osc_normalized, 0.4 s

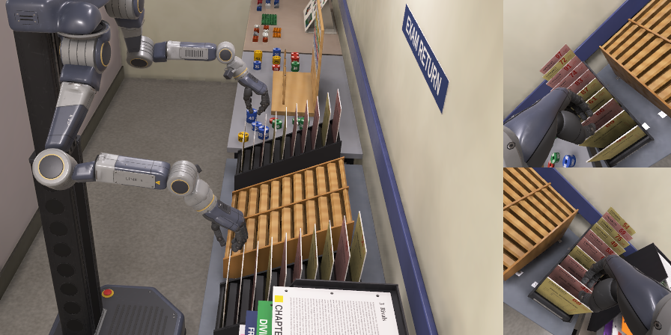R 453 -371 999, 0 0 -100, 100 10 0, 13, tips 15 33 124, 21 61 125, 4 61 126, -12 62 122, -28 64 110. L 489 374 1010, 0 0 -100, -100 10 0, 13, tips 15 -33 124, 21 -61 125, 4 -61 125, -12 -62 122, -28 -64 110. Base. Camera 546 -1626 2014, -3 85 -53, 100 5 3

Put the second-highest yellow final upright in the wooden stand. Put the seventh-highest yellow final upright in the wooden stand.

[-0.027, -0.035, -0.255, 0.001, 0.003, 0.016, 0.73, 0.000, 0.000, 0.000, 0.000, 0.000, 0.000, 0.000, 0.000, 0.000, 0.000, 0.000, 0.000, 0.000, 0.000, 0.000, -0.025, 0.050, -0.218, -0.002, 0.003, -0.015, 0.72, 0.000, 0.000, 0.000, 0.000, 0.000, 0.000, 0.000, 0.000, 0.000, 0.000, 0.000, 0.000, 0.000, 0.000, 0.000, 0.000, 0.000, 0.000]
